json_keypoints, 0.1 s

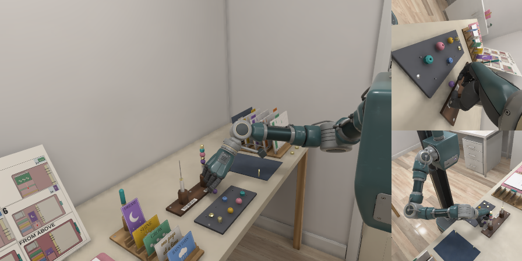R 530 -122 11, 43 9 -90, -21 98 0, 18, tips 17 23 107, 17 70 108, 6 44 74, -9 40 66, -22 39 60. Base. Camera 91 488 480, 60 -74 -32, -79 -61 -8
{"arm": {"points": [478.3, -132.6, 119.1, 534.2, -140.7, 11.5, 526.2, -103.1, 11.4], "thumb": [16.8, 23.4, 106.9], "index": [16.8, 70.0, 107.7], "middle": [6.4, 43.8, 74.4], "ring": [-9.5, 39.9, 65.9], "little": [-21.7, 38.7, 60.0]}, "base": [0.0, 0.0, 0.000]}

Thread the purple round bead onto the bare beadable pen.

{"arm": {"points": [476.8, -130.5, 109.2, 533.1, -141.3, 2.0, 527.0, -103.3, 1.9], "thumb": [17.1, 23.5, 107.7], "index": [16.7, 70.1, 107.7], "middle": [6.4, 43.8, 74.5], "ring": [-9.5, 40.0, 66.0], "little": [-21.6, 38.7, 60.0]}, "base": [-0.1, 0.1, 0.000]}
